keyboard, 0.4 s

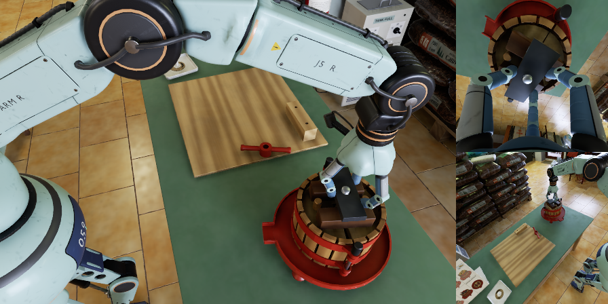R 221 532 379, -1 100 -1, 100 1 4, 50, tips 0 -35 148, 26 18 147, -26 18 147. Base. Camera 1491, -2 74 67, 100 3 0

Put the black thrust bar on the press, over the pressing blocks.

> f13 s1 x15
